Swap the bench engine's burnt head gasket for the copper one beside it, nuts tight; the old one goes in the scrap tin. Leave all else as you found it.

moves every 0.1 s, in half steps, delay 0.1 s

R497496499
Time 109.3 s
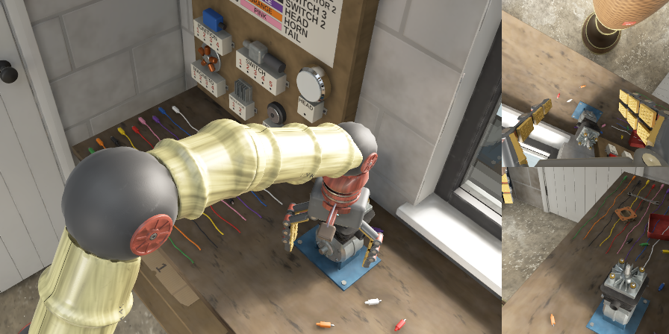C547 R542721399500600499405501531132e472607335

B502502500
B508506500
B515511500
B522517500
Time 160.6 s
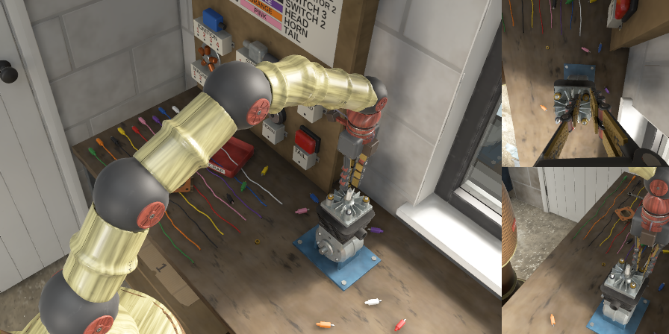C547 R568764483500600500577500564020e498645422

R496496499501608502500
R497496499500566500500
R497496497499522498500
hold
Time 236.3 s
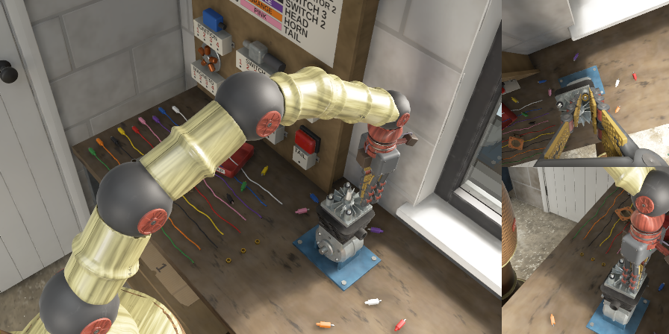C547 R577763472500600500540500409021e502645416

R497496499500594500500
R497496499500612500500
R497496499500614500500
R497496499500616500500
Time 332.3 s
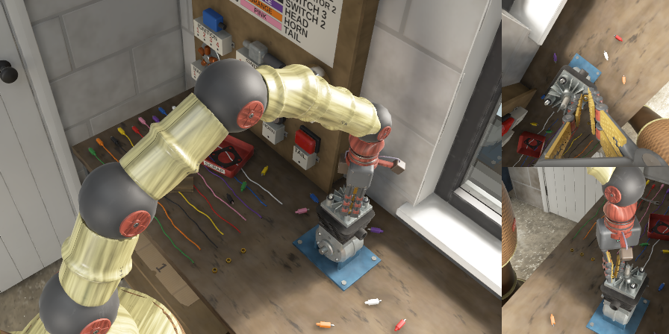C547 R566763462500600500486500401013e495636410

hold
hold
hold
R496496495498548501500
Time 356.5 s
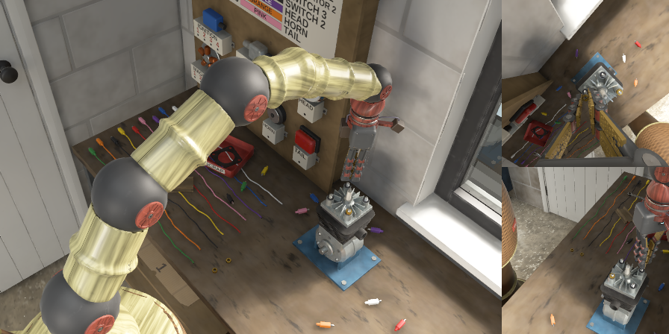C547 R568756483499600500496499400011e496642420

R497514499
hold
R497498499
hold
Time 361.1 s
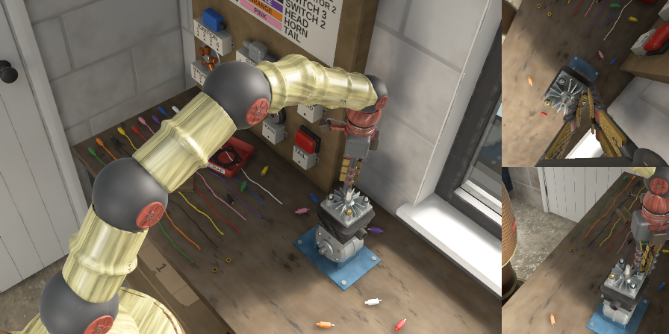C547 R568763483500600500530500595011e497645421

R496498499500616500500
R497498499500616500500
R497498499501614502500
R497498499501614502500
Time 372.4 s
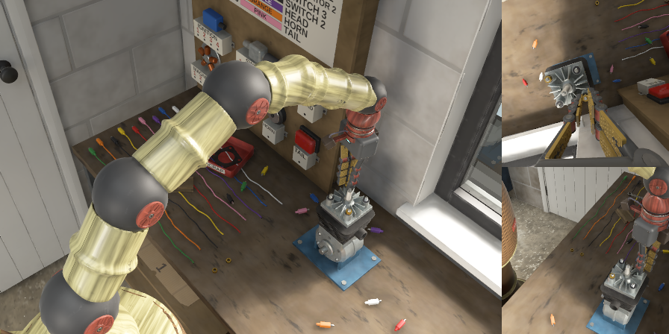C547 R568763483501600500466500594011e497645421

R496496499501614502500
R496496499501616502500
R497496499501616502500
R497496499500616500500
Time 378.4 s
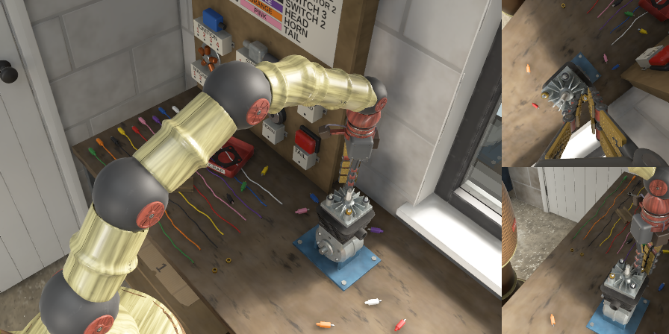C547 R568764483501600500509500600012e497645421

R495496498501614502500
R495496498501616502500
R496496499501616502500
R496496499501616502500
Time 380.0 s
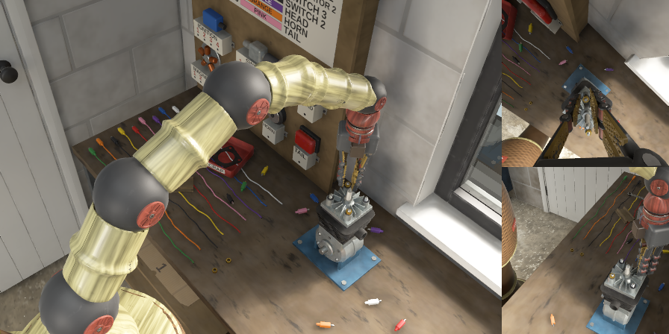C547 R567764484500600500599500510020e497645422

R495494498500386500500
R496496495500386500500
R496496495502386499500
R496496495501388497500
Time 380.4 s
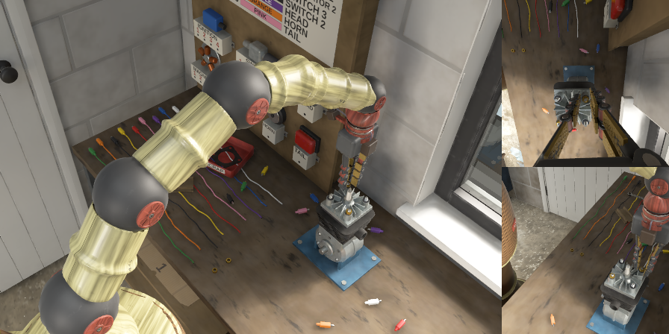C547 R567764484500600500565500576020e497645422

R496496495499388498500
R496496495499386498500
R499496496500386500500
R499496496500386500500
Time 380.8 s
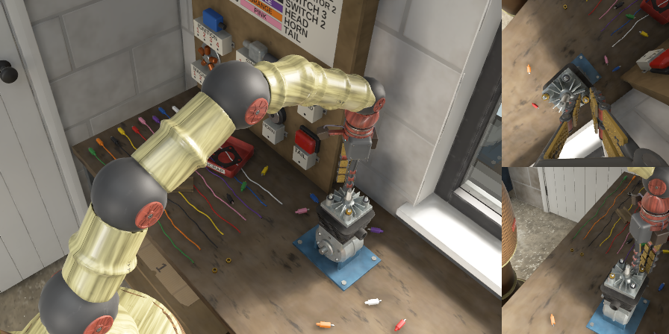C547 R567764483500600500485500599020e497645421

R499496496499386498500
R499496496501388497500
R499494498502388499500
R501494497500386500500
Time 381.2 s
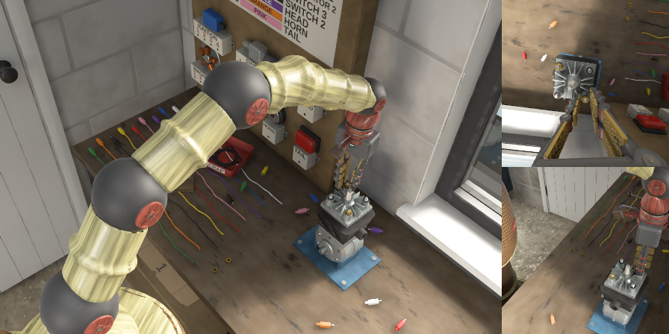C547 R567764483500600500416500554020e497644421

R501496497499386498500
R500498500499386498500
R498496501501386497500
R498496501501388497500
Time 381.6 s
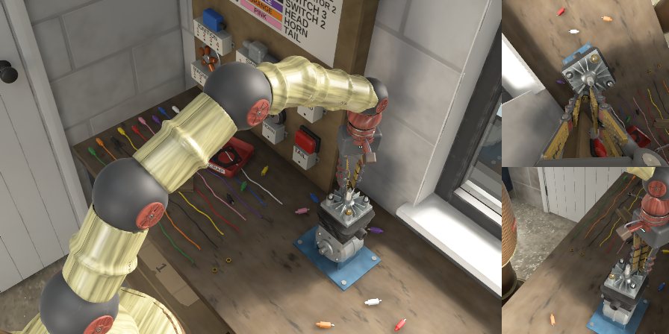C547 R568764483500600500404500471020e498645421

R499496498499388498500
R498496501500386500500
R498496501500392500480
R498496501499424498500
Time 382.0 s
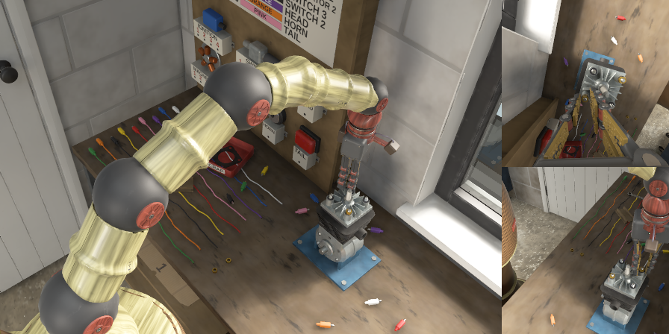C547 R568764483500600500459500409020e498645421

R497496499501460497500
R497496499502484499500
R497496497
hold
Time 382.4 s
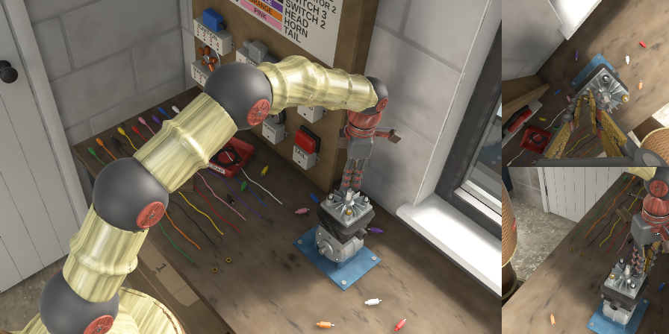C547 R568764483500600500496500400013e498645421

hold
hold
hold
R497496497500548500500
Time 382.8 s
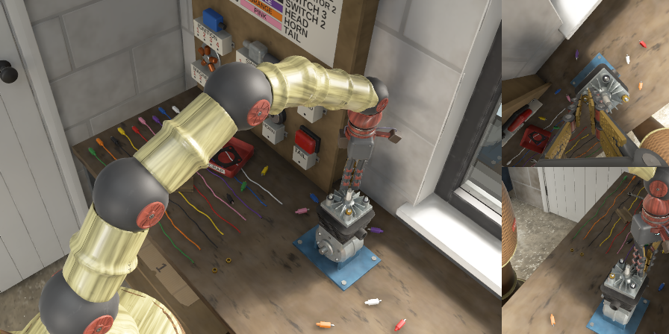C547 R568764483500600500496500400012e498645421

R496496495500596500500
R496496495499610503500
R496496495499610503500
R494496496501612502500
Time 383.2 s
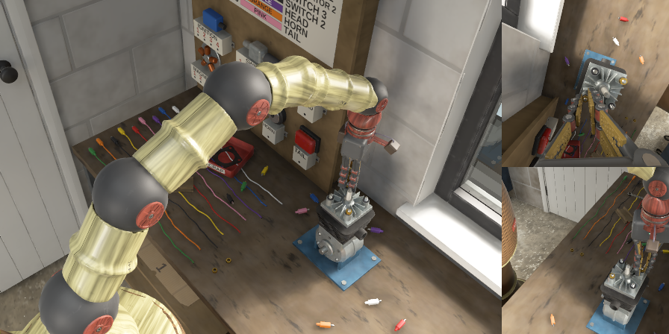C547 R568764483500600500444501417012e498645421

R494496496500614500500
R494496496498612501500
R492496496499612503500
R493496498501612502500
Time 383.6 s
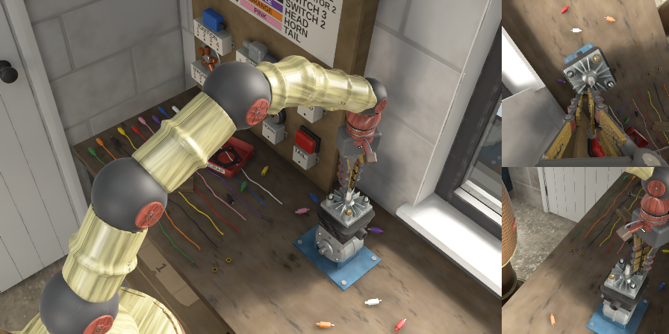C547 R568764483501600500401501488012e497645421

R493496498501612502500
R493496498501612502500
R493496498501612502500
R494496500501612502500
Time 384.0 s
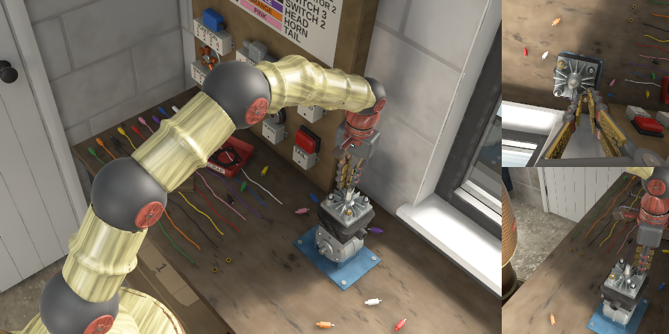C547 R567764483501600500425501566012e497644421

R494496500501614502500
R496496499501614502500
R496496499501610502500
R496496499501600502500
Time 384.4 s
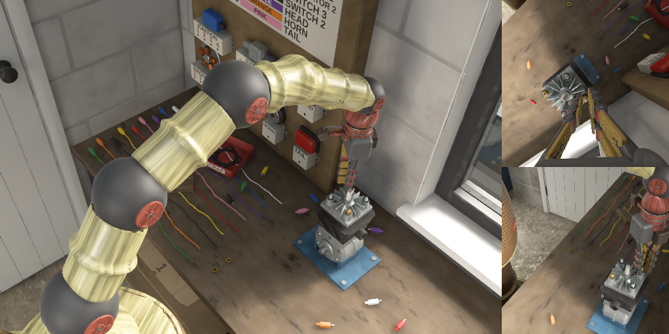C547 R567764483501600500501500600012e497645421

R496496499501588502500
R496496499501574502500
R496496499501562502500
R496496499501552502500
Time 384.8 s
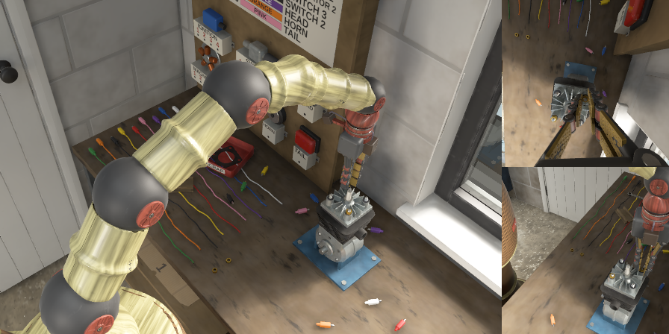C547 R567764484500600500563500578012e497645422

R496496499500544500500
R496496499500526500500
R496496499500510500500
hold
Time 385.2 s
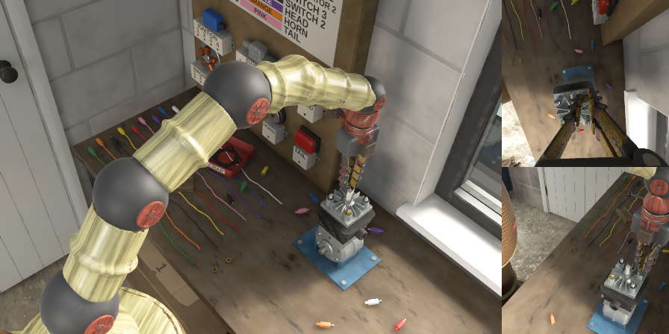C547 R567764484501600500583500555013e497645422

hold
R495496498500498500510
R495496498500496500507
hold
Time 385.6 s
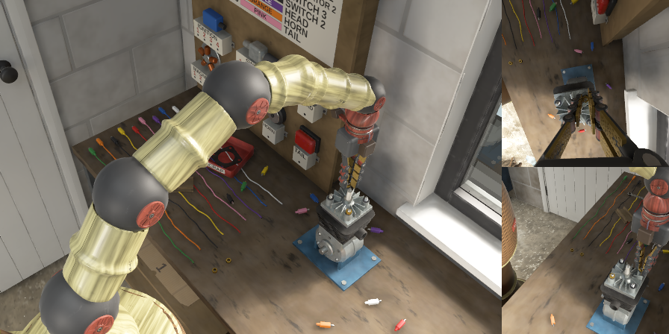C547 R567764484501600500583499556013e497645422

hold
hold
hold
hold
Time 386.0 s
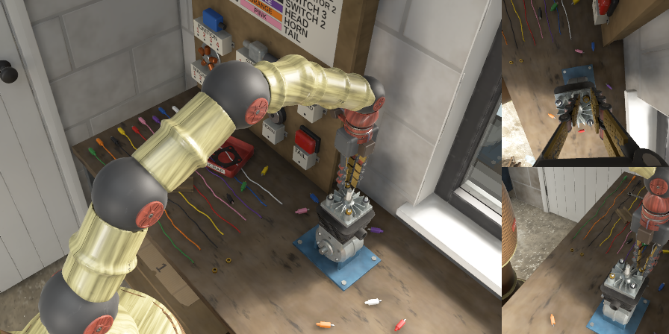C547 R567764484500600500583500556023e497645422

hold
hold
hold
R492470496
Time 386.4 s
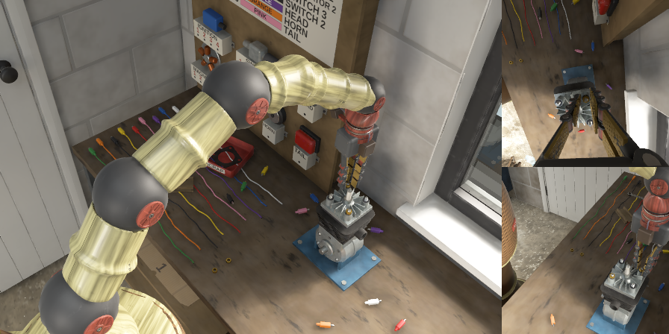C547 R567764484500600500583500556020e497645422

R483448493500494500500
R451450485502474499500
R415472474500450500503
R397498470500438500500
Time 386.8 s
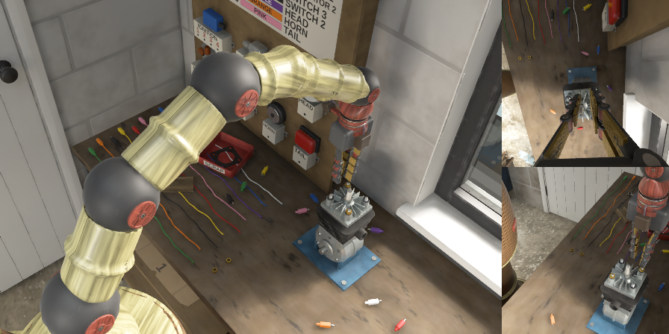C547 R560756482500600501575499567020e492639419

R392520469500434500500
R397544470498432501500
R405560471498432501500
R412572473498432501500
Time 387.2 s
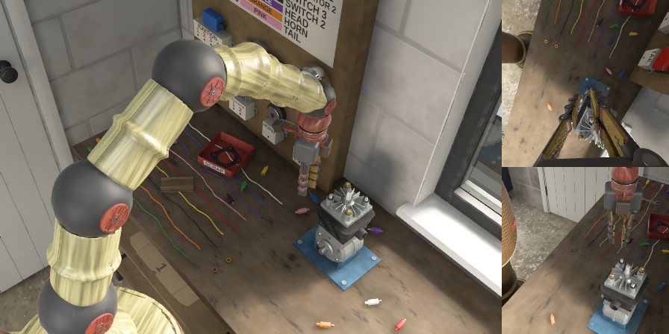C547 R537763476501600500532499595023e481630415

R419578475500432500500
R422580476500432500500
R421582474500432500500
R422584476500432500500
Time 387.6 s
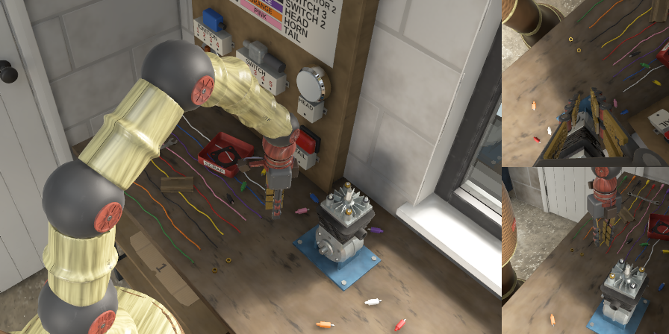C547 R517783471501600500475500597023e475634418

R422584476500432500500
R424584475500432500500
R426582475501434502500
R433574479501440502500
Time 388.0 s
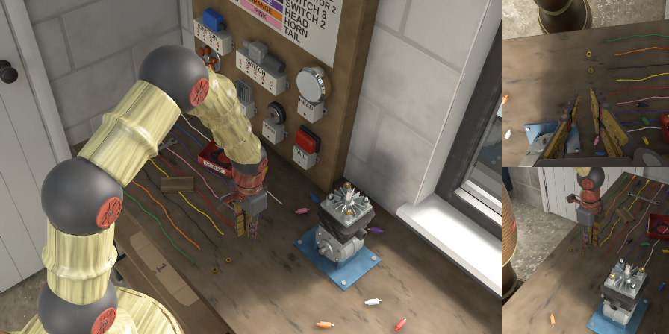C547 R503800467501600500435501576023e473639423

R445560483500450500500
R464538487502468499500
R480518492502484499500
R494504496500492500500
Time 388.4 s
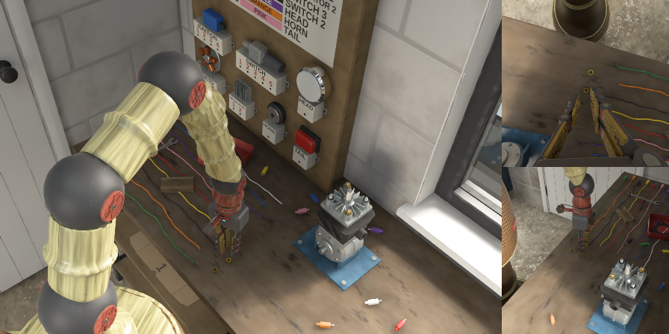C547 R492812464501600500414501551023e472646429

hold
hold
hold
hold
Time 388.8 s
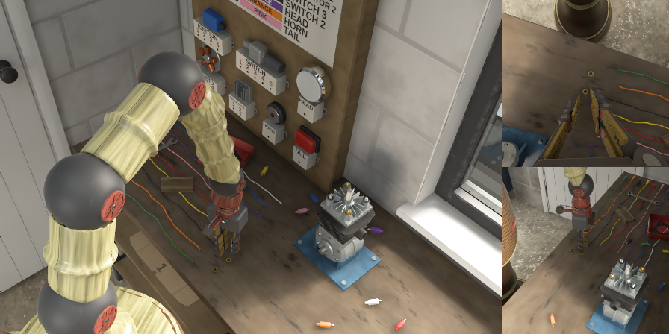C547 R492813464501600500413501549023e471647430

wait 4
R502498499
hold
hold
hold
R499512496501518502500
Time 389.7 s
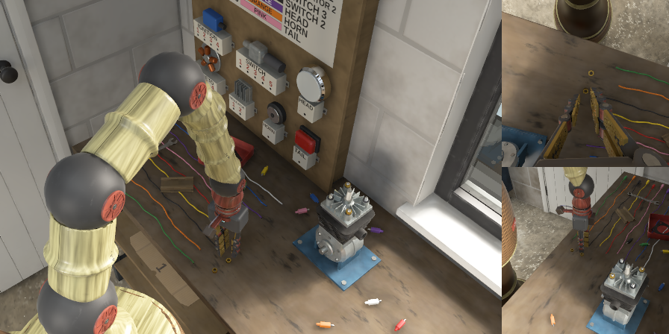C547 R492813464500600500413501549023e472647430

R499526496501532502500
R499530496500524500500
R499526498502512499500
R499524498
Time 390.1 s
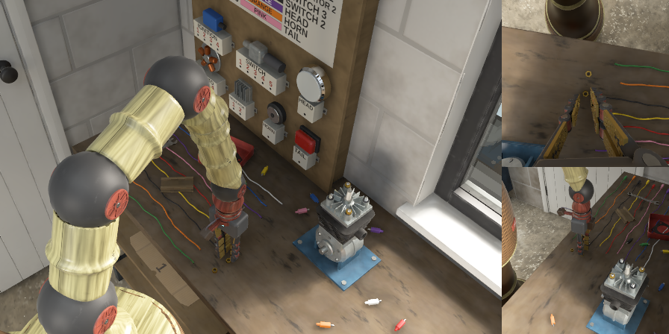C547 R492818464500600500422500562023e473651432

R499522496500500500484
R499512498
hold
R500496500502500499500
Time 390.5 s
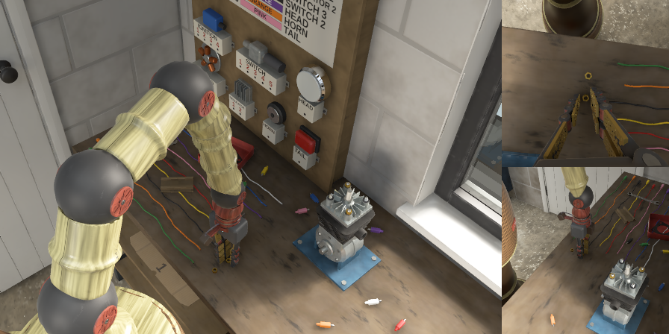C547 R492823464500600500423500563023e475655434

hold
hold
hold
hold
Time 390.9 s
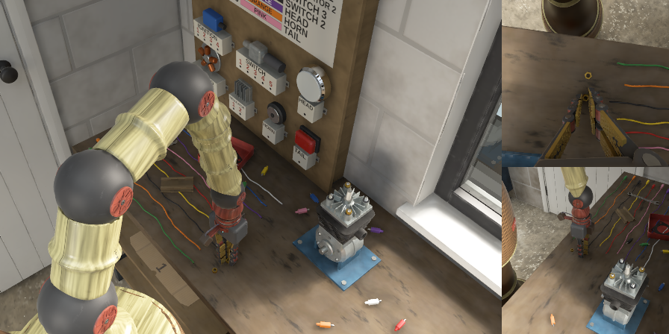C547 R492823464500600500423500564013e474655434

hold
hold
hold
hold
R504470499
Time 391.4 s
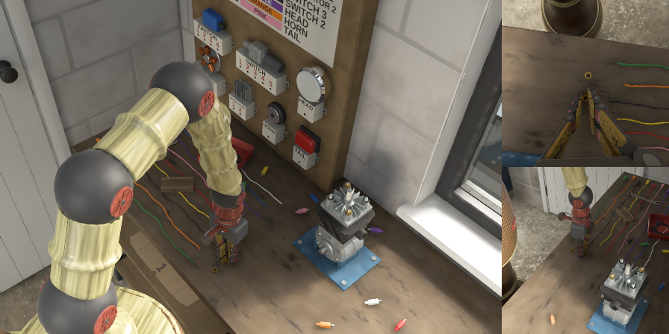C547 R492823464500600500423500564012e474655434

R511440501500494500500
R532420506500464500500
R552412510500434500500
R568406515500418500500
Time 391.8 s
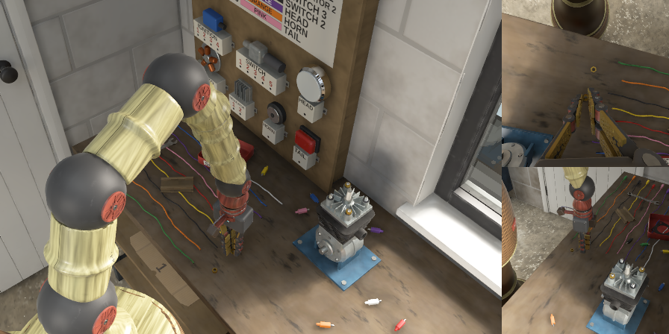C547 R497810465500600501412500548012e473647429

R577404516499412498500
R577404516499410498500
R577402516499410498500
R575402514499410498500
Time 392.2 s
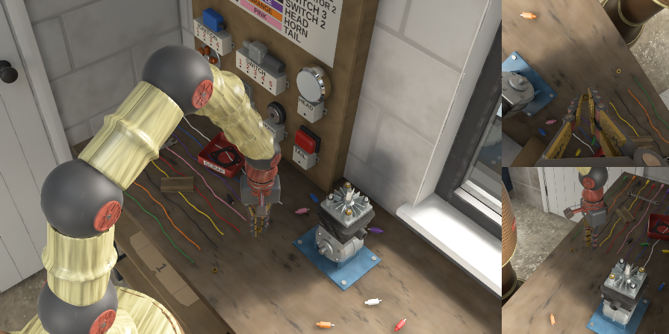C547 R515787468500600501403500476012e476635418

R575402516499410498500
R577404516499410498500
R577406516499410498500
R581410514499412498500
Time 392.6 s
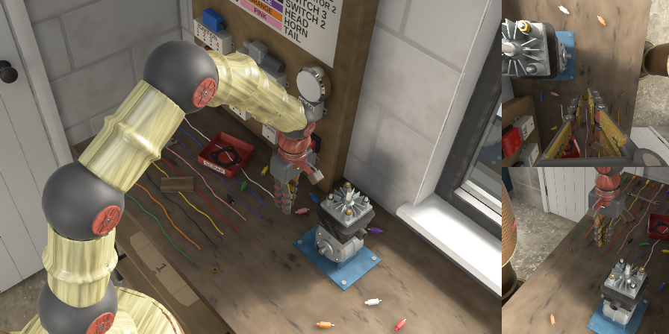C547 R531769471499600501433500426012e477630414

R586418511501412497500
R587440506502418499500
R583466501501430497500
R556496498499456498500
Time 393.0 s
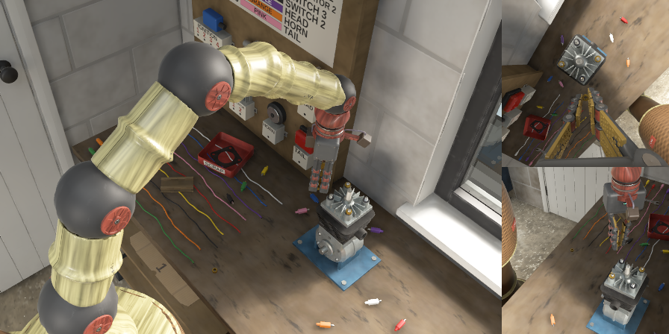C547 R552753473499600501496501400012e485631412

R527516497499480498500
R506524498
R497522499
R495514498
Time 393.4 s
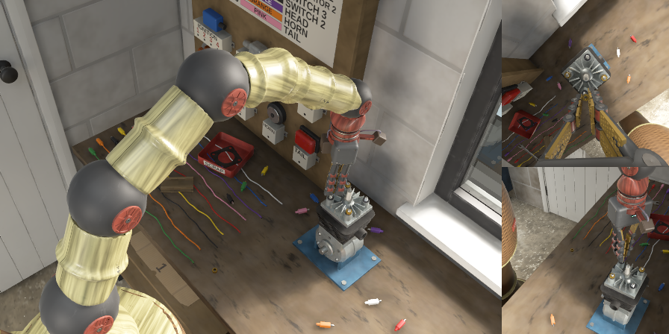C547 R556758473500600500505500400012e488633413

hold
hold
hold
hold
hold
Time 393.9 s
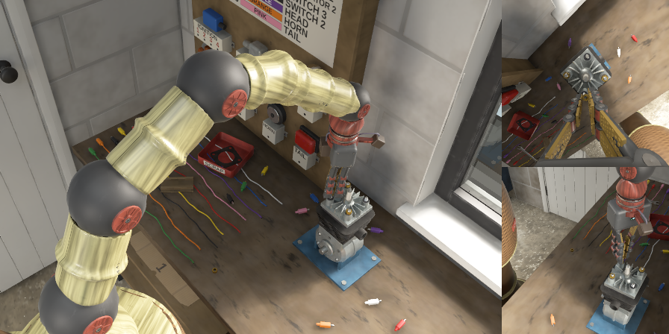C547 R556759473500600500504500400012e489634414

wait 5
R495496498
hold
hold
hold
R496496501
R497498503
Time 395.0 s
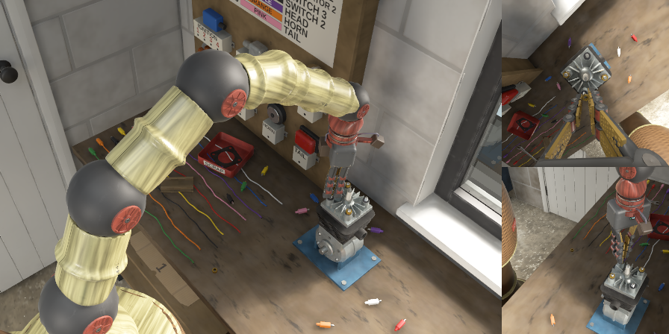C547 R556759473500600500504500400012e489634413

R497502503
R496504501
R497506499
R497506499
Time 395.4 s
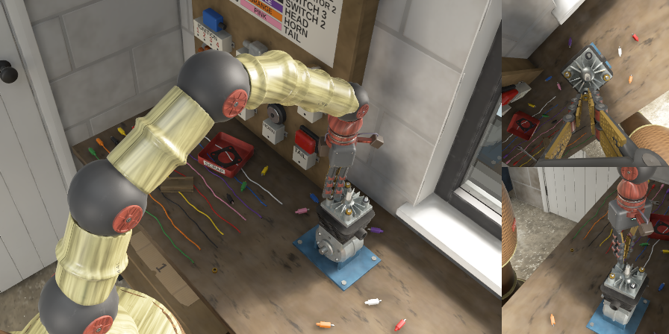C547 R555760474500600500505500400012e489635414

R497506499
R497504499
R497502499
hold
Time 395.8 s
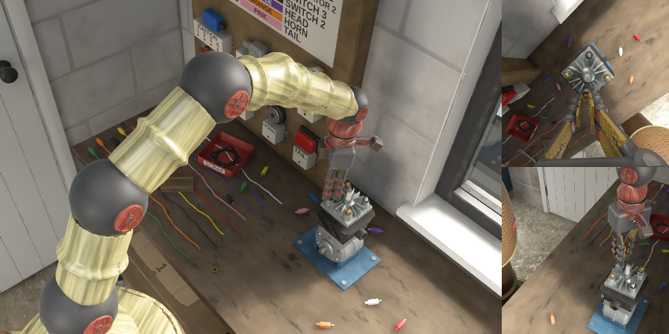C547 R556762474500600500504500400012e490636415

hold
R497498497500548500500
R497498497500598500500
R497498497500616500500
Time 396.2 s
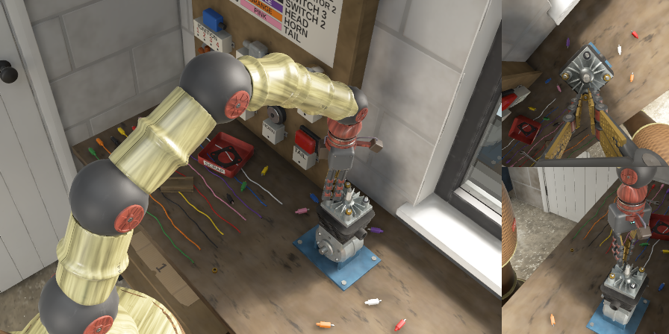C547 R556763474500600500480500402012e490636415

R497498497501616502500
R497498497501616502500
R495498498501618502500
R495498498499618503500
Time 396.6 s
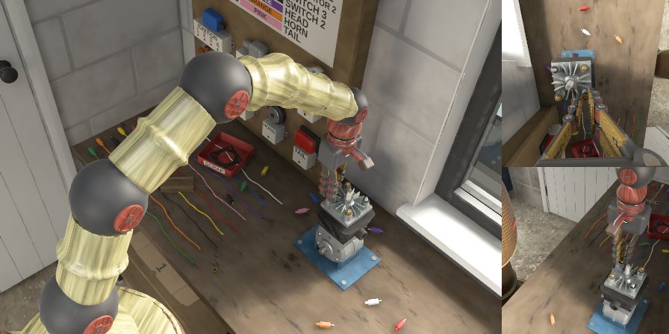C547 R556763474500600501417501444012e490636415

R495498498499618503500
R495498498499616503500
R495498498501616502500
R495498498501618502500
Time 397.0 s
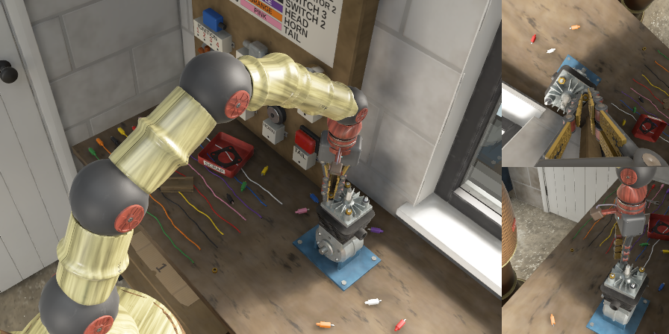C547 R556763474501600500404500529012e490636415

R495498498501618502500
R496498499501616502500
R496498499501616502500
R496498499501618502500
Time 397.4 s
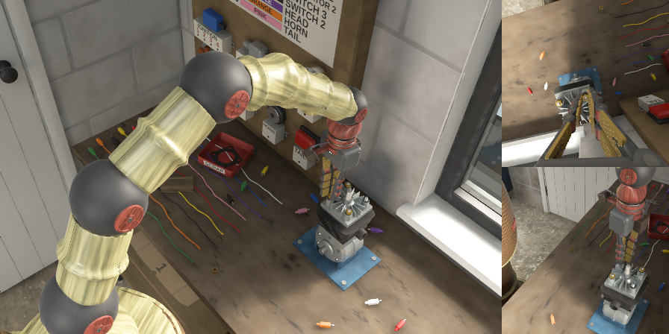C547 R556763473501600500462500592012e489636415

R496498499501618502500
R496498499501618502500
R496498499503618501500
R496498499503616501500
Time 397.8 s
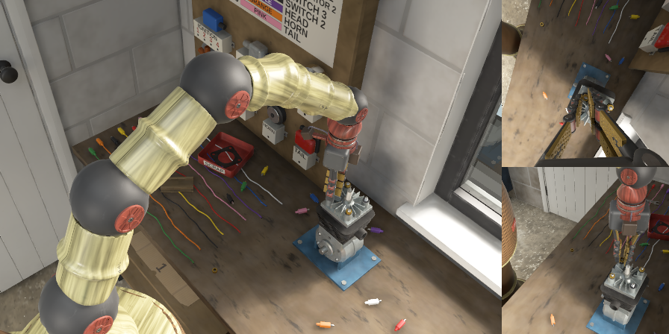C547 R556763473500600500548500588012e490636415

R496498499501616502500
R496498499501618502500
R496498499500618500500
R496498499500616500500
